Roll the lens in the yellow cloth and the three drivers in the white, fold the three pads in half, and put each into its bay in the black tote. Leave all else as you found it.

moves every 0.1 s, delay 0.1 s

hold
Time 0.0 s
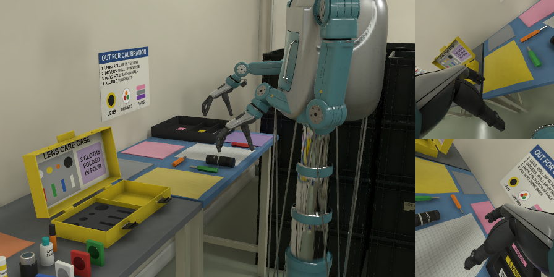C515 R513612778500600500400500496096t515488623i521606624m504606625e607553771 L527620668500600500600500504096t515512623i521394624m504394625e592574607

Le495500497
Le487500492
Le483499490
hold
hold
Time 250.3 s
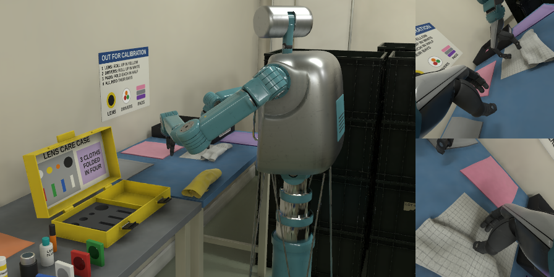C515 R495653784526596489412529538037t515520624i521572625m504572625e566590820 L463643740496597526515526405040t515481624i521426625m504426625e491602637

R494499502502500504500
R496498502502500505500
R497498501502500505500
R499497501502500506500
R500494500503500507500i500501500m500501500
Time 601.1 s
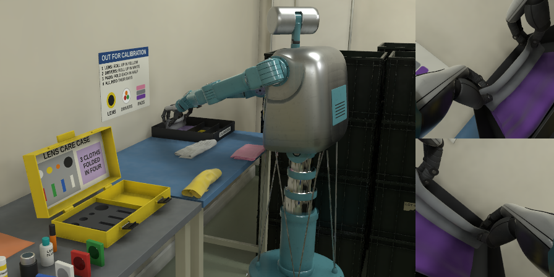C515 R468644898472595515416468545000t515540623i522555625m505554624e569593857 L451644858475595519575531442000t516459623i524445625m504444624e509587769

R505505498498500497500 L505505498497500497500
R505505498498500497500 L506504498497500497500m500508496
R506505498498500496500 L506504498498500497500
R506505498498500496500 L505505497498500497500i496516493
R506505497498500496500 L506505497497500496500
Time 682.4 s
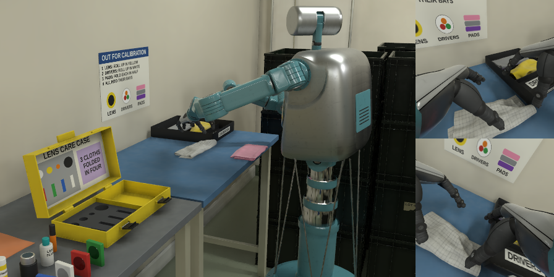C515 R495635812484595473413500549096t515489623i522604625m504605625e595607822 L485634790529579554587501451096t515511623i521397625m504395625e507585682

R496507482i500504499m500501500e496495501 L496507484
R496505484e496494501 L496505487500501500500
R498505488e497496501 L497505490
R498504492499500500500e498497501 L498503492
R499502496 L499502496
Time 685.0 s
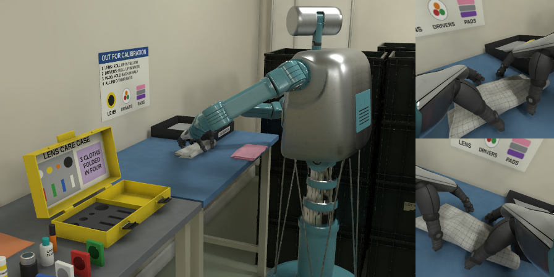C515 R495654800475591467414495551096t515488623i521605625m504606625e599613819 L486654786524584549585506448096t515512623i521395624m504394626e511594682

R499504498 L501504501
hold
R500501499 L500501500
hold
hold
hold
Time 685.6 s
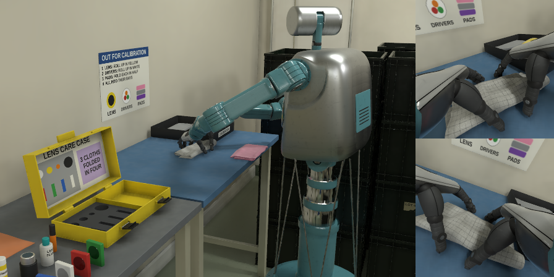C515 R494656799475591467414495551096t515488623i521605625m504606625e599613818 L486656786524584549585506448096t515512623i521395624m504394625e512595682

Rt500501501i500498501 Lt500498501i500502501m500503500
Rt500506501i500496501m500498500 Lt500496501i500504501
Rt500504501i500497501m500495500 Li500505502m500501500
Rt500507502i500497501m500497500 L500501500501500500500t500492502i500508501m500502500
Rt500502501i500498500 Lt500487503i500511502m500505501
R501501500501500501500t500503500i500497500m500495500 L501500500500500501500t500487503i500510501
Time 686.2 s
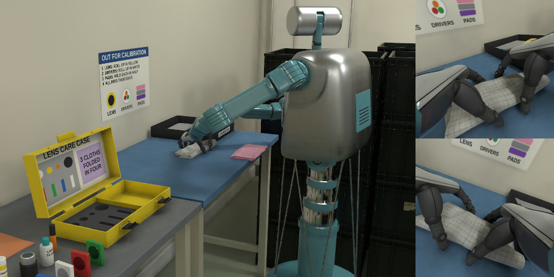C515 R494656799475591467414495551093t515494625i521601626m504602625e599613818 L486656786524584550585507448093t515507624i521403626m504396625e512595682

Ri500500499 Lt500482503i500510501m500507501
R500500500t500501499i500500498 Lt500484501i500508500m500505500
Rt500504500i500499498m500495500 Li500506500m500504500
Ri500505499m500499500 Lt499490500i500505500
Rt500513501i500500501m500495500 L499502500501499501500t499491499i500505500m500503500
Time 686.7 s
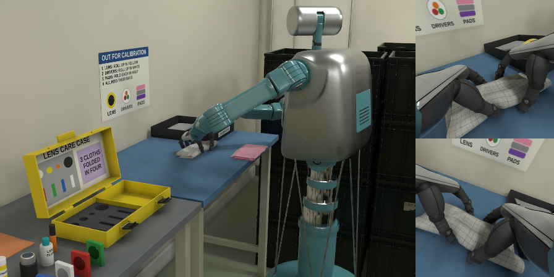C515 R494656799474591468414494551084t516496624i521595626m504596625e599614818 L487655786523584549585507448066t517490627i521414627m504404626e512595682

R500500500500500501500t500520501i500492502m500493500 Li499506500m500503500
Rt500522501i499486502m500492500 L500502500500500501500i499505499m500503499
Rt500513500i500495500 Lt499493498i500506499m500504499
R500502500t500512498i500495498m500494499 L500502500500500501500t499493498i500506499m500504499
R500502500501500501500t500511497i500495497m500494499 Lt499490497i500509498m500508499
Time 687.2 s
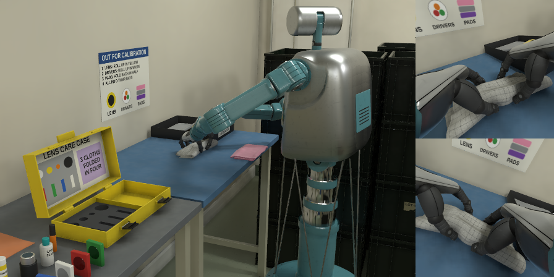C515 R494656799474591468414493551056t516516625i521585629m504588625e600614818 L487656786522584550585508449054t517483626i521419626m504409625e513596682

R500501500t500512497i500492497m500492499 Lt499487496i500515497m500514499
Rt500512497i500492497m500491499 L500501500501500501500t499491497i500512498m500511499
R500500500t499510498i500491498m500489499 Lt499497499i500506499m500506500
Rt499506499i500494499m500492500 Lt499503500i500501500
R500501500501501501500t499502500i500497499m500496500 Lt499507501i500497500m500499501
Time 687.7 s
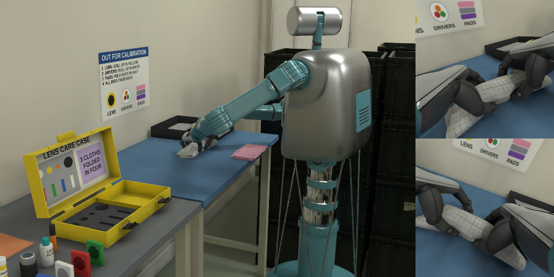C515 R495656799473591469414492551037t517525623i521577625m504577624e600614818 L487656786521583551585510449041t516479624i521424625m504422624e513597681

Rt499497501i500499500m500499501 Lt499505501i500499501m500502501
R500500500501500501500t499493501i500501500m500501500 L500500499t498504501
Rt499496501i500499501m500499501 Lt498500500i500502500
R500501499500500501500m500499500 Lt499497500m500501500
R501501499t499498500i500498500 L501501500t499490498i500506499m500503499
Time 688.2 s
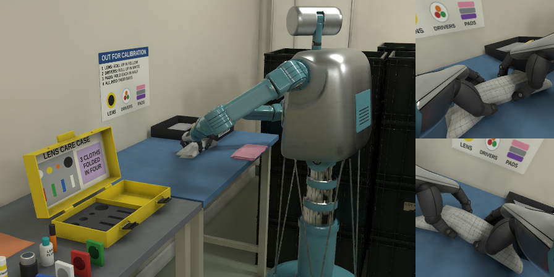C515 R495656799471591470415490551040t516521624i521576626m504576625e601615818 L487656786521583551585510449044t516482624i521424626m504422625e513597681

Lt500484497i499510498m500505498
Rt499497500 Lm500505499
Rt499496501 L500500500t500489498i499508499
Lt500490499i500507499m500503500
Lt500491499
Rt499495500 Lt500492499i500506500
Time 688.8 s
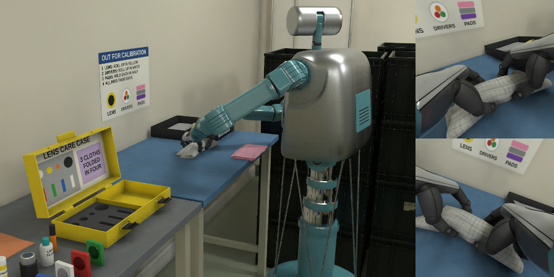C515 R495656799471591470415490552039t515521624i521575625m504575625e601615818 L487656786521583551585510449040t516479624i521425625m504424625e513597681

Lt500493499
Lt500495499i500505499
Lt500496499i500504499
Lt500497500m500502500
Rt499499500i500498500m500498500 Lt500496500
Rt500504500i500497500 Lt500491498i500507499m500504499
Rt500510499i500494499m500497499 Lt501486497i500510499m500505499
Rt501514498i500491499m500496499
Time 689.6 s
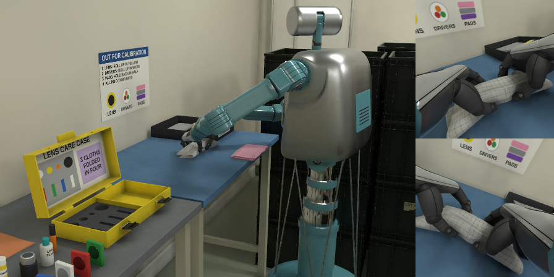C515 R495656799471591470415490552039t515520624i521574625m504574625e601615818 L487656786521583551585510449040t515480624i521425625m504424625e513597681

Rt501515497i500490498m500495499 Lt501484497i499511498m500506499
Rt501516497i500489498m500494499 Lt501480495i499513497m500507498
Rt501518496i500488498 Lt501486497i499510498m500505499
Rt501519495i499487497m500493498 Lt501491499i500506499m500503499
Rt501520495i499487497
Ri499487497m500492498 L500500500
hold
R499500500
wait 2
Rt502521495i500487497
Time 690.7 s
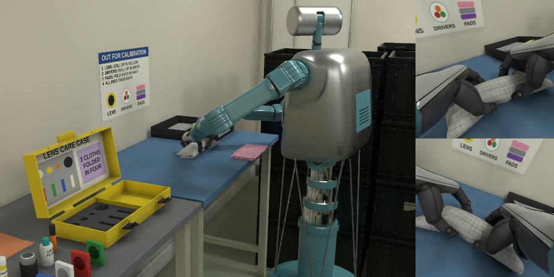C515 R495656799471591470415490551035t515522624i521571625m504572625e601615818 L487655786521583551585510449040t515480624i521425625m504424625e513597681

hold
hold
hold
Rt501515497i499490498m500494499
Rt501513497i499492498m500495499
Rt501510498i499494499m500496499
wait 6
R500500500 L500499501
R500499500 L500498501
R500498500 L500497500
R500496500 L500496500
R500496500 L500495500
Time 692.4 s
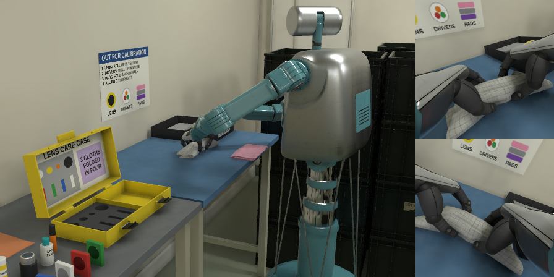C515 R495655799471591470415490551036t515522624i521571625m504572625e601615818 L487655786521583551585510449040t515480624i521425625m504424625e513597681

R500496500 L500495500
R500495500 L500495500
R500494500 L500494500
R500493500t501511498i500493499 L500493500t501489498i499507499m500504499
R501492500t501514497i500491498m500495499e499497505 L501492500t501487497i499508498m500505499
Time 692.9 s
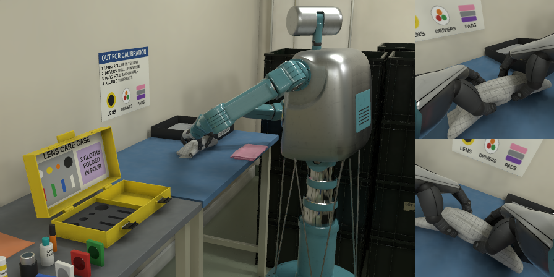C515 R495652799471591470415490552036t515522624i521571625m504572625e601615819 L487652786521583551585510449040t515480624i521425625m504424625e513596680

R501492500t501516497i500490498m500494499 L501492500t501485497i500510498
R501492500t501518496i500489497 L501492500t502483497i500511498m500506499
R501493499t502519495i500488497m500493498 L501492499t502481496i500512498m500507499
R501493499t502522495i500486497m501492498 L501493499t502479495i499513497m500507498
R501494500 L500494500i499514497m500508498
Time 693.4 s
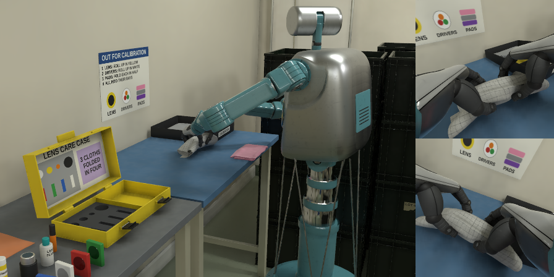C515 R495648798471591470415490552035t515522624i521571625m504572626e601614820 L487648786521583551585510449040t514480624i521426625m504424625e512594679

R500496500 L500496500
R500498500 L500498500
Rt502522494m500491497
Ri499486496
hold
hold
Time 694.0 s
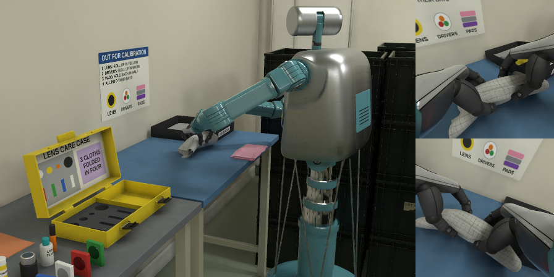C515 R495647799471591470415490552035t515522625i522571626m504572626e601614821 L487647786521583551585510449039t514480624i521426625m504425625e512593679

R500494500 L500494500
R500489501 L500489500
R500484502 L500484501
R500482502 L500483502
R500481504500499499500 L500481503e494489501
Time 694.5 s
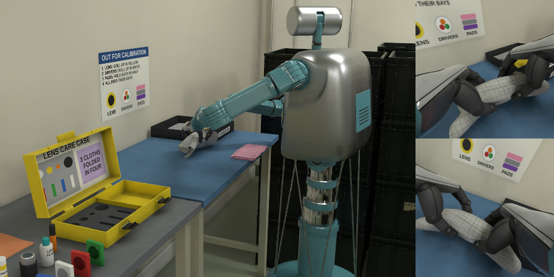C515 R495643799471591470415490551035t515522625i521571625m504572625e600613821 L487643786521583551585510449039t514480624i521426625m504424625e511592678

R499481505 L500480504499499500500
R499481505 L500481505499499499500
R500482506 L500482506
R500486506500499499500 L500486506500499499500
R500489507 L500489507
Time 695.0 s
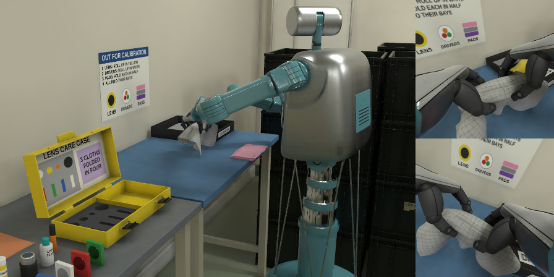C515 R495633801472591470414490551034t515522625i521571625m504572625e598610824 L487633788521584551586509449039t514480624i521426625m504424625e508587679

R501491511 L501492510
R503493515499499499500 L503494515500499499500
R504495522e505493516 L505495522499498499500
R506495529499499499500 L507495528
R508495534 L509495534500499500500
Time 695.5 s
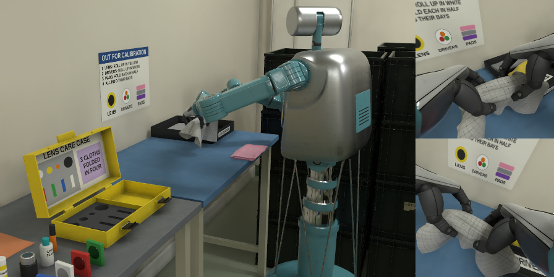C515 R496629808474591468413492549035t515522625i521571625m504572625e599607830 L489629795521583551587508451039t514480624i521426625m504424625e507587686

R509496537500498499500 L510496537500498499500e500502537
R509497539500498499500 L510496538500498499500
R509497540 L510497539500498499500
R510498538499499499500 L510498537
R509499535499498499500 L510498535500498500500
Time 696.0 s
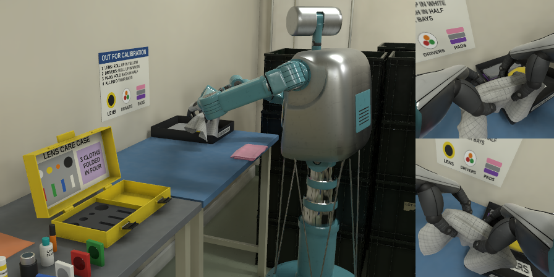C515 R501627828476591467412494547034t515522625i521571625m504572625e605603840 L494627815521583551588506454039t513480624i521426625m504424625e508588706

R508500534 L509499533499498500500
R509500533 L509501533e510496534
R509501534500499499500 L510502534500499499500
R509502535 L510502534501498499500
R509503535500499500500 L510503534
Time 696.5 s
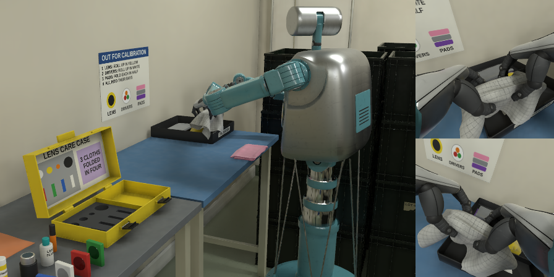C515 R506627847479592466411496545034t515522625i521571625m504572625e609600846 L499627834521584551589504455039t513480624i521426625m504425625e514588725

R509504533500499500500 L509503533500499500500
R508504530 L508504529
R506505526500499500500 L507505525500498500500e519490529
R505506519 L505505519e515489523
R503505512 L503505512e511493516
